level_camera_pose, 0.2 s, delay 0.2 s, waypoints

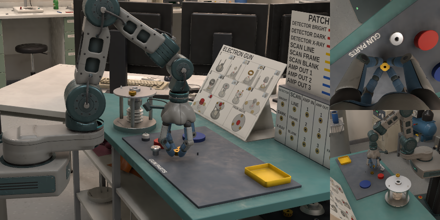R 48 585 1509, -1 100 0, 80 1 59, 21, tips 0 -20 156, 20 0 156, 0 20 156, -20 0 156. Base. Camera 625, 0 29 96, 100 -2 0
R512646627499600500580501559021t500500500i500500500m500500500r500500500 B500500500

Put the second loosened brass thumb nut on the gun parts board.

R512650627500600500580500560006t500505498i491498496m501492496r509498496
